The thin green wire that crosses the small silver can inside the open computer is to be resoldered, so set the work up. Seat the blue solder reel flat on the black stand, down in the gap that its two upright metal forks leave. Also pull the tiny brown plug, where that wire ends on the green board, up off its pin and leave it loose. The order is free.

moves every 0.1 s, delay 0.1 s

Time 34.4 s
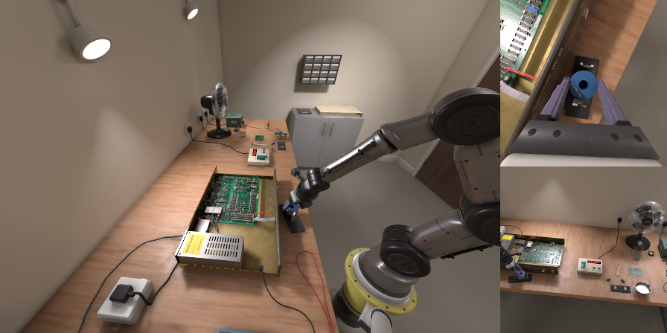C534 R539633374489591540596500527052e583519320

R500507499
R500503500
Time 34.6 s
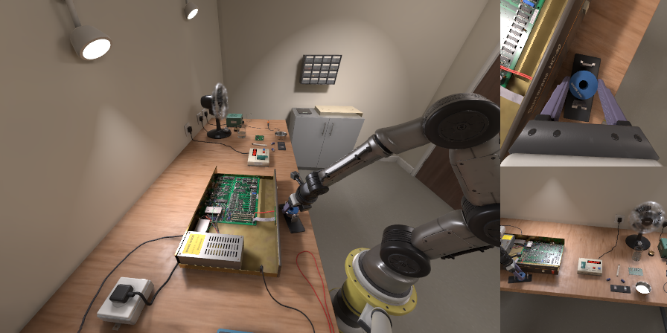C534 R539636374489591540596500527052e582521321

hold
hold
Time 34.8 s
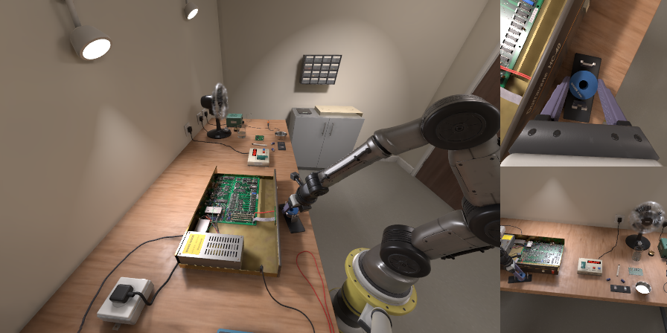C534 R539636374489591540596500527052e582521321

hold
R500501500500500500518
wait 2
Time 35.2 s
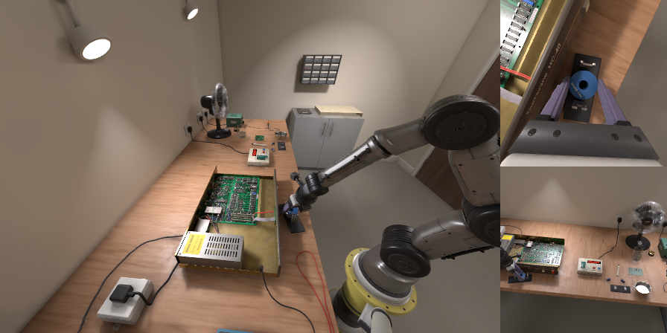C534 R539636374489591540596500527055e582521321

hold
hold
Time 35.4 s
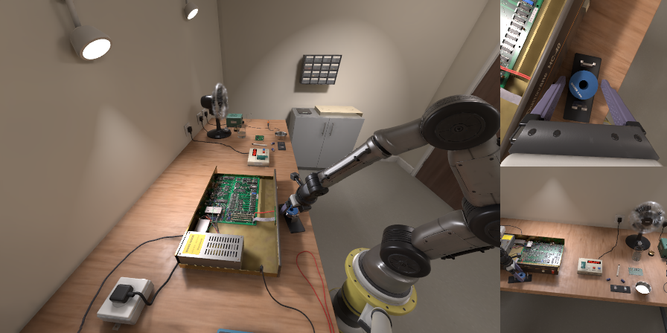C534 R539636374489591540596500527070e581521321

hold
R500491500
R500480500
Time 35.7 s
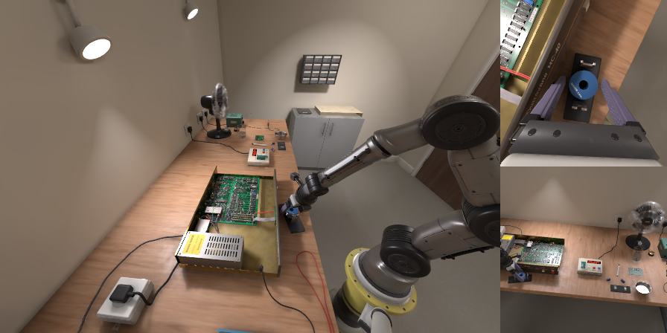C534 R539636374489591540596500527070e581521321

R500468500
R497461500500500499494
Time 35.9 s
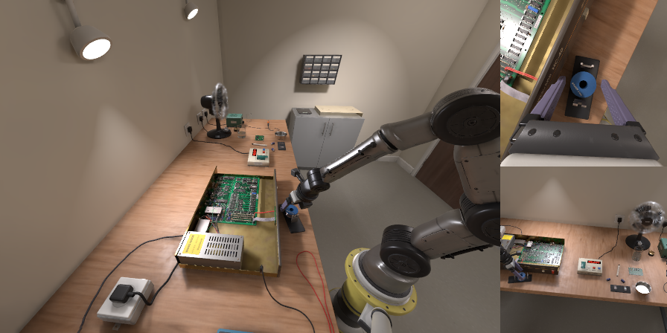C534 R539630374488591540596500527070e583519320

R482464501500501499500
R467473503500502500492
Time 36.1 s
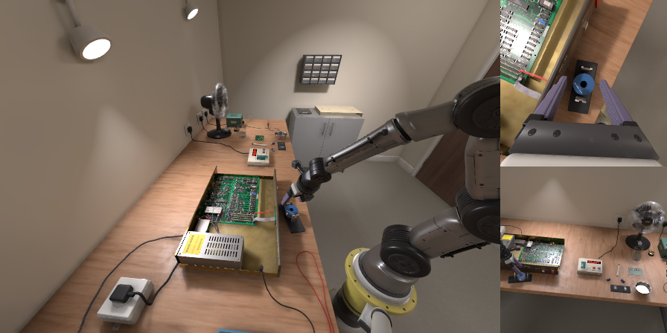C534 R538621374489591540596500527064e586514317

R456485505501503500500
R450495505501503500492
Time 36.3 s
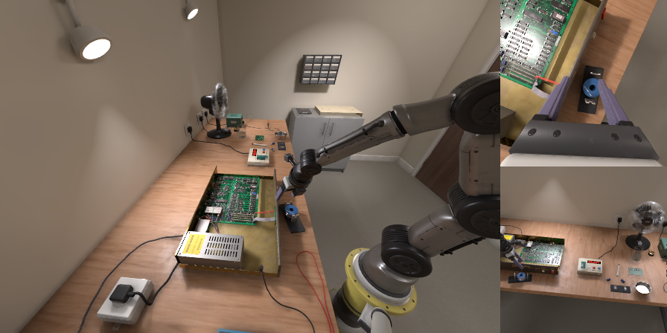C534 R529616375490591540597500525057e585513317

R449500505501503500500
R448501505501503501492
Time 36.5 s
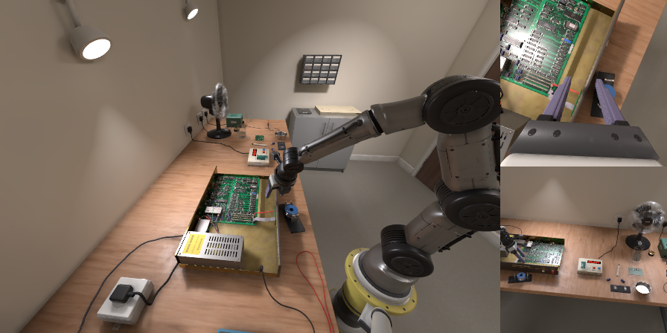C534 R518615375491591541597499523049e577514321

R448500506501503501500
R449500506500503501492
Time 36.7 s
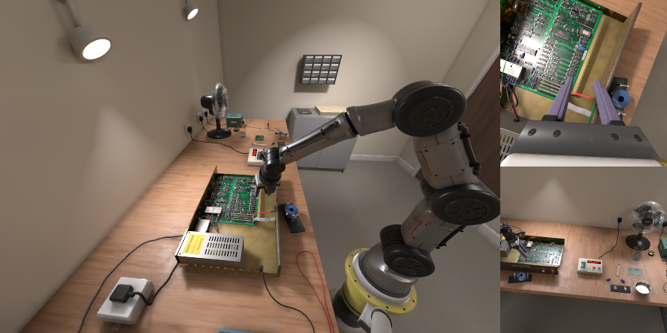C534 R506615376492590542598499520041e568517324

R449500505500502501500
R448500505501502501493
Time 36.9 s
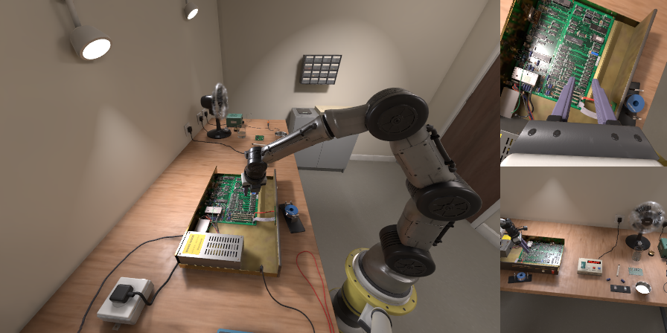C534 R495615378493590542598499518033e559520326

R448500505501503500500
R449501505501503500493
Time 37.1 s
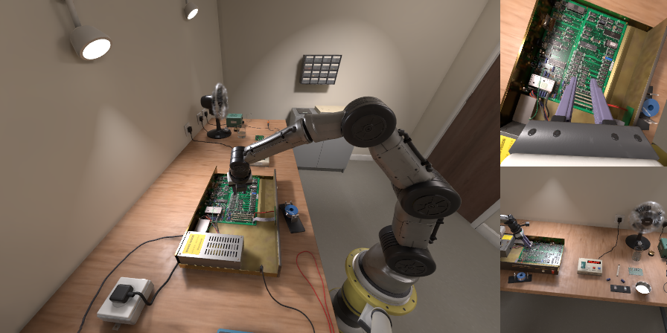C534 R483615379494590543599499516026e550524328

R450503505501503501500
R454506505501503501497
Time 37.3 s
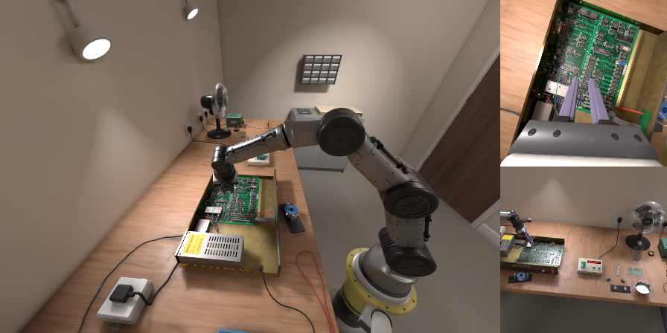C534 R471616380495590544599499514019e540529330

R466515504
R480523503501501501500
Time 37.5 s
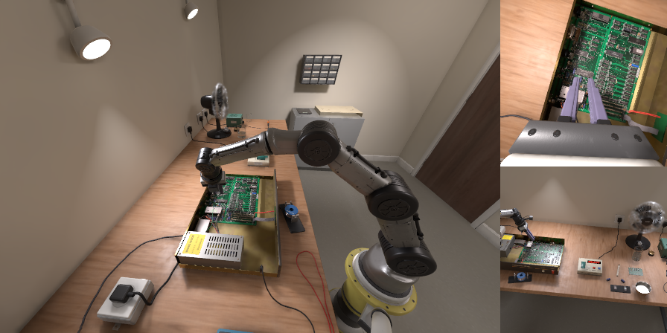C534 R462618380496590544599499511016e532536331

R490521501501501501500
R497516500500501500500
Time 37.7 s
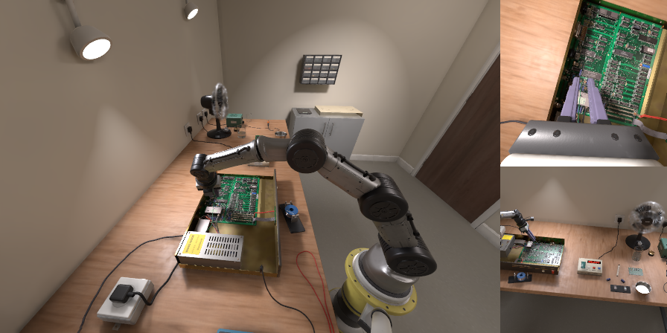C534 R459623381496589545599499510016e527541332

R500509500
R500504500
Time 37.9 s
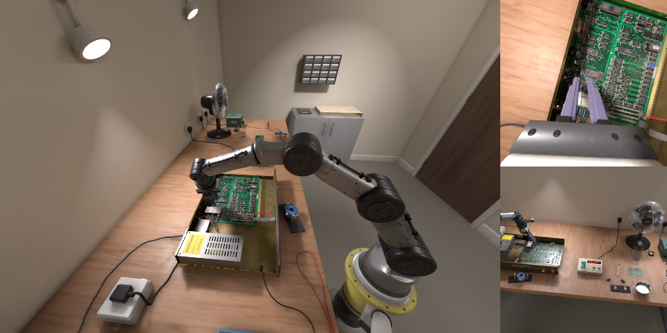C534 R458626381496589544600499510016e526543332

R500501500
hold
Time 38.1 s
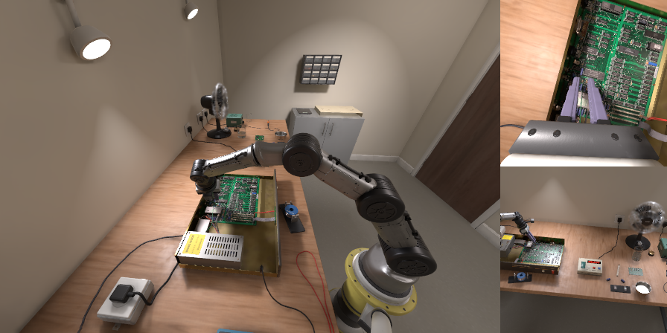C534 R458627381496589545600499510016e525544333

hold
R500505503500500501500
R499511505
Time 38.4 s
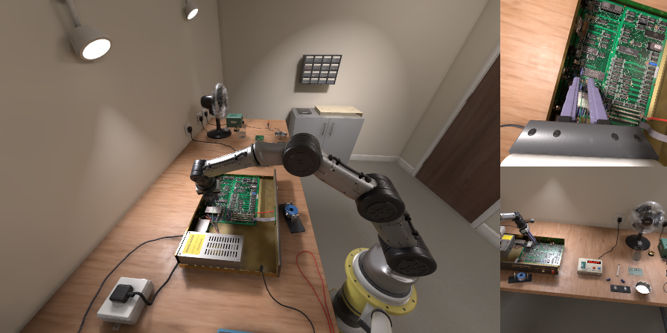C534 R458627381496589545600499510016e525544333

R500514503
R500513501
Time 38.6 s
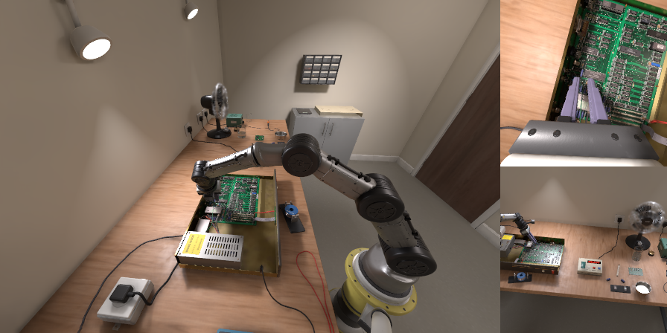C534 R458629382495589545600500510016e525545333

R500510500
R500506500
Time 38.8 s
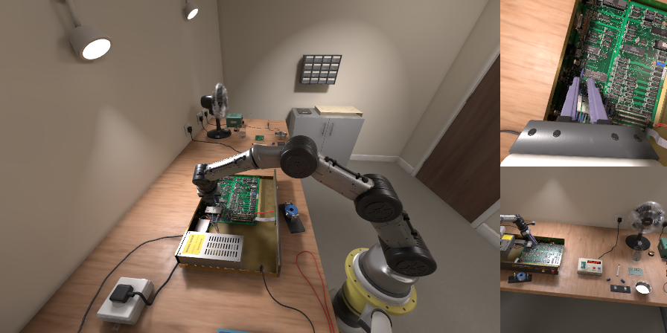C534 R458632382495589545600500510016e524546334

hold
hold
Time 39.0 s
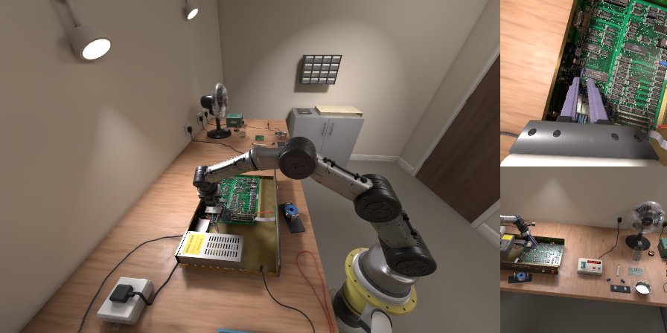C534 R458634382496589545600500510016e524547334

R500500500500500500484
hold
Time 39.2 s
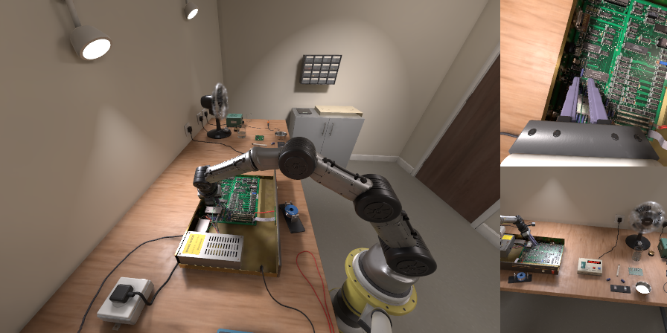C534 R458634382496589545600500510016e524547334

hold
R500501501
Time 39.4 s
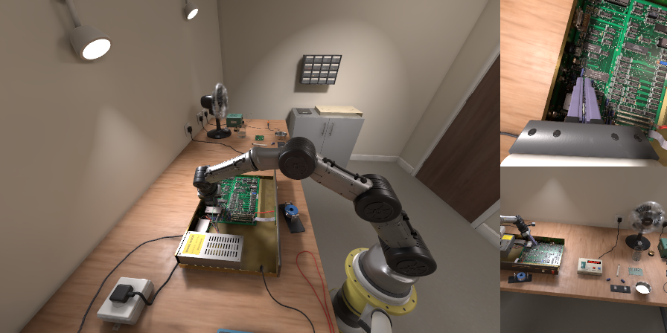C534 R458634382495589545600500510002e524547334

hold
hold
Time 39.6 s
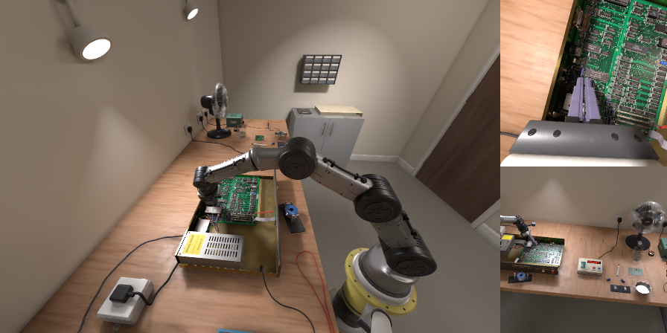C534 R458634382495589544600500510002e524547334

R500498500
R500495500
R500492501
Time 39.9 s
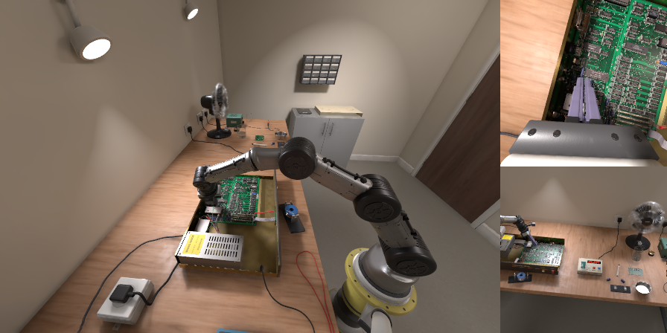C534 R458634382496590544600500510002e524547334

R500492501
R500494500
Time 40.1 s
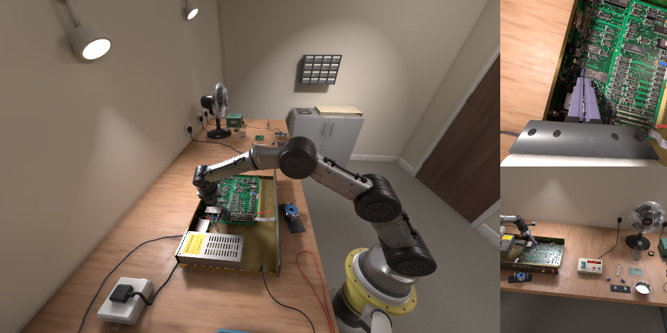C534 R458632382496590544600500510002e524546334

hold
R500499500
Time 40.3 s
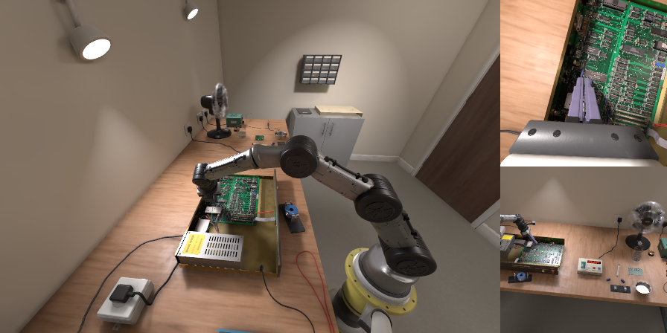C534 R458631382495589545600500510002e524546334

hold
hold
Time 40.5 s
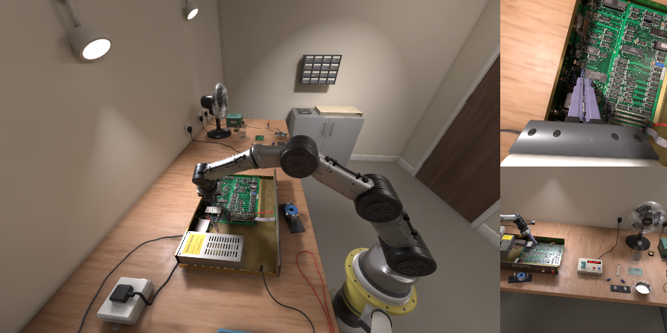C534 R458631382495589545600500510002e525546334

hold
R507501499500501500500
R513501498500502500500
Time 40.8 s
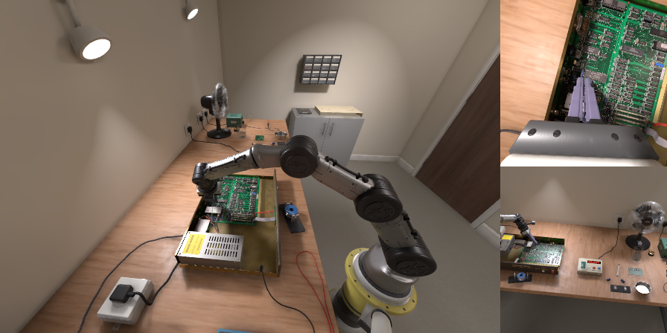C534 R458631382496589545600500509002e525545333

R514503498500502500500
R512506499500502500500
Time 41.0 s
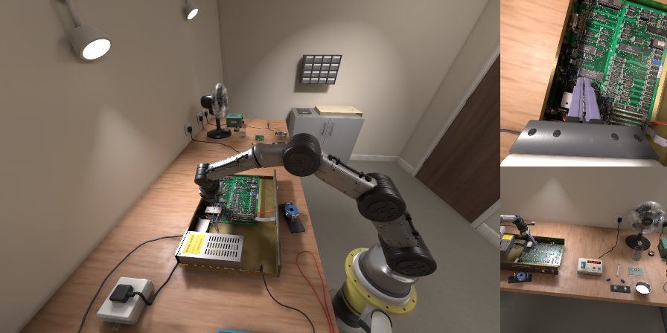C534 R461631382496589545600500508002e526544333

R508508500
R503506500
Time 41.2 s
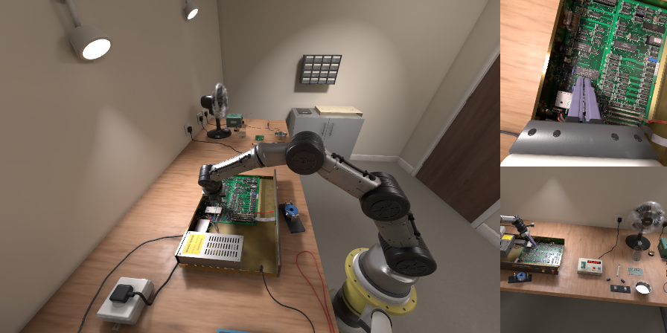C534 R464633382497589545600500506002e527543333

R500505500
R500503500
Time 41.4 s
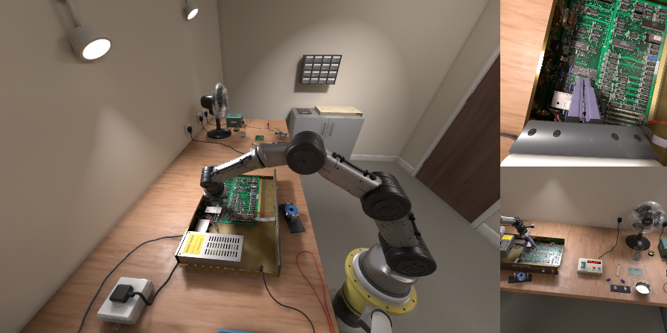C534 R464633382497589545600500506002e527543333

R500501500
hold
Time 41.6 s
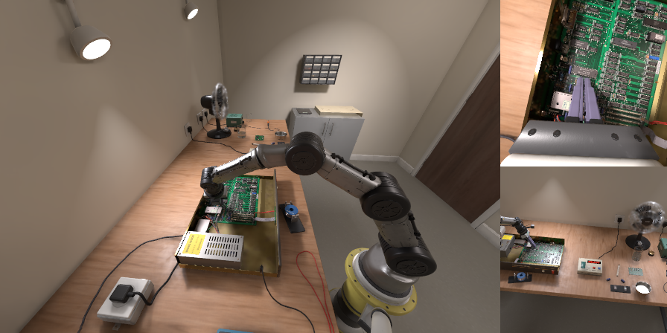C534 R464634382497589545600500506002e527543333

hold
R500500500500500500525
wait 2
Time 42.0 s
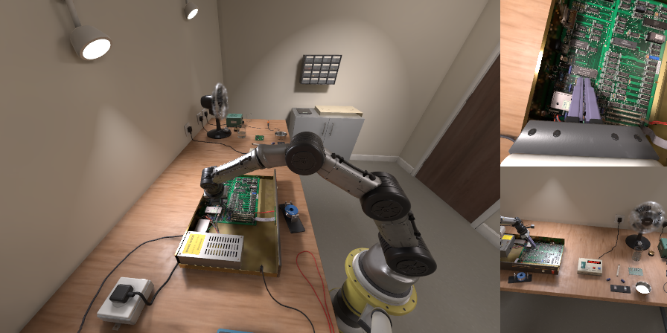C534 R464634382497589545600500506004e527543333

hold
hold
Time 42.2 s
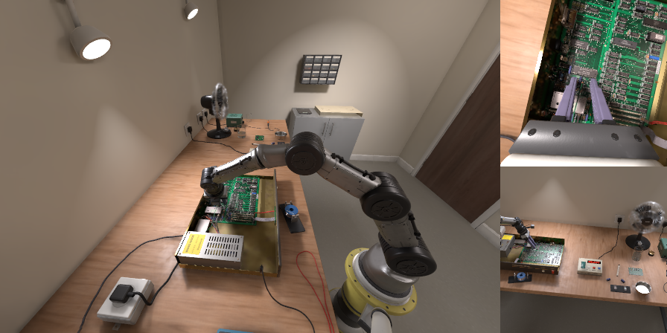C534 R464634382497589545600500506027e527543333

hold
R500497500
R500490500
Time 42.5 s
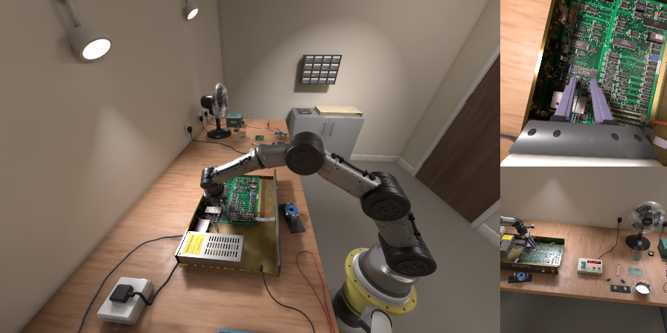C534 R464634382497589545600500506027e527543333

R500480500500500500503
R500470499
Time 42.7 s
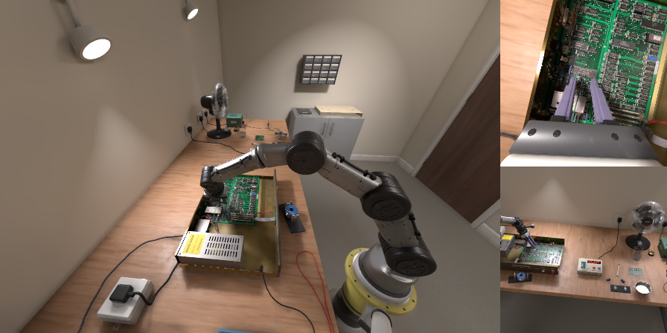C534 R464632382497589545600500506027e528543333

R500464494500500500522
R501463486
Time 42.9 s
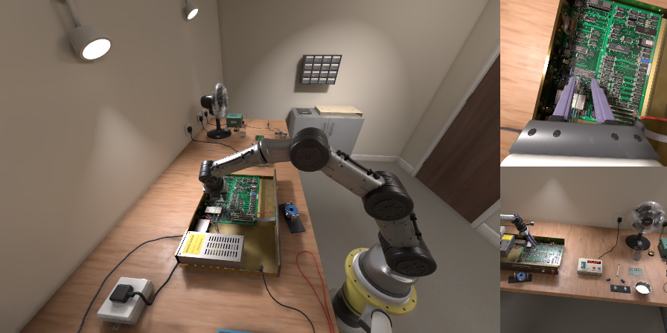C534 R464626381497589545600500506030e530540332

R501466482500500500524
R501472482
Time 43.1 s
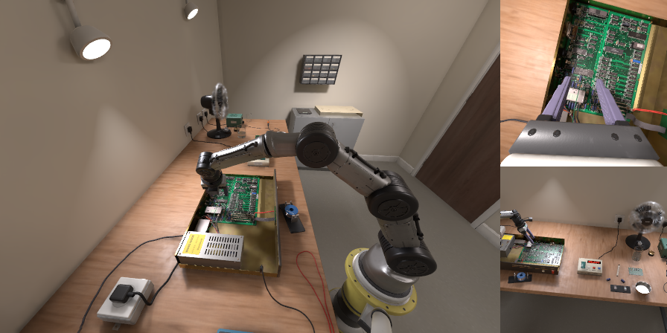C534 R464617379497589545600501506050e532536330

R501479485500500499513
R500485488
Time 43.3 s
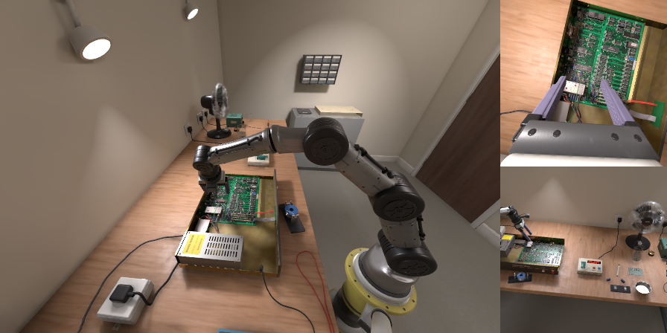C534 R465611375496589545600501507068e534533328

R500490492500500500503
R500493495
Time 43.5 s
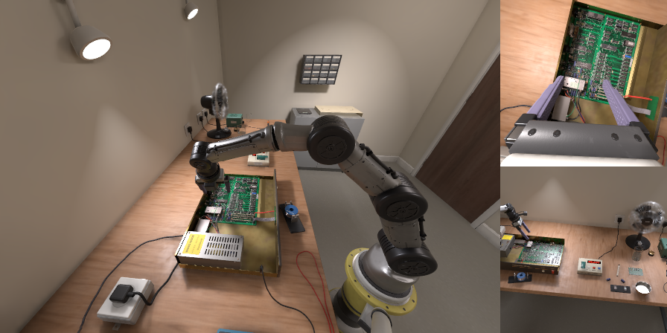C534 R465607372497589545600500507077e535532326

R500496497
R500499499
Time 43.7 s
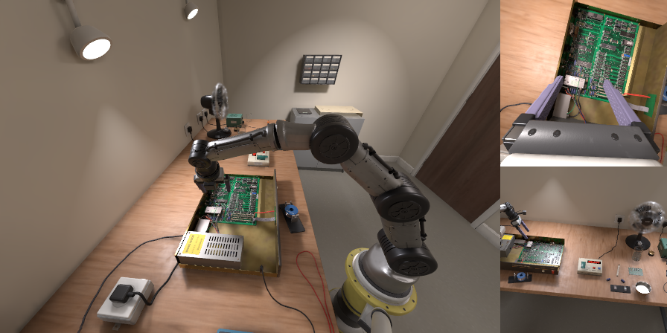C534 R465606371497589545600500507080e535531326

hold
hold
